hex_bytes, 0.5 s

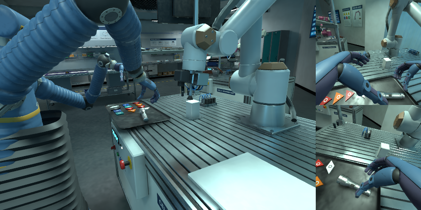R -84 234 1006, -26 87 42, 96 20 19, 62, tips 14 3 143, 23 80 142, 6 80 142, -10 81 137. L -176 125 1156, 47 66 -59, -85 16 -50, 116, tips 15 27 139, 23 -111 142, 6 -111 142, -11 -112 137. Camera 367, -1 26 96, 100 5 0

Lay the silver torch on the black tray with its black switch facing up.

8877CA69D80080080150980C7A27F28008608008018578007FF8608008028008027FF800801000800800800800800800800800800800800800
